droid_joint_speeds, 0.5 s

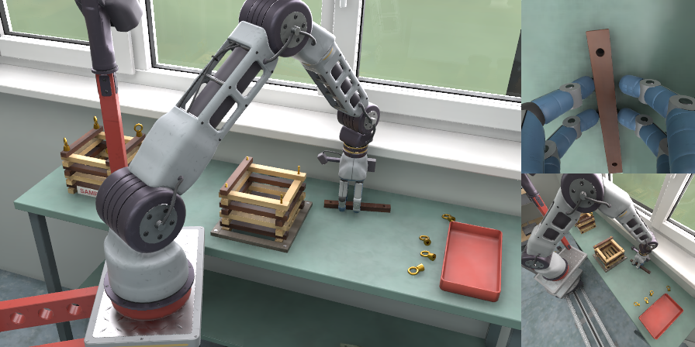R joints -37 44 98 0 38 -38, 783 352 735, 0 0 -100, 27 96 0, 22, tips 18 -19 147, 18 18 146, -18 17 146, -18 -18 146. Torso joints 296. Base. Camera 484 -894 1584, 5 86 -52, 100 -5 0

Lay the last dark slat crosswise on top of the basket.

[0.01, -0.11, 0.06, 0.00, 0.05, -0.05, 1.00, 0.000, 0.066, -0.037, 0.000, -0.088, -0.057, 0.000, -0.082, -0.059, 0.000, 0.083, -0.058, 0.000, 0.000, 0.000, 0.000]
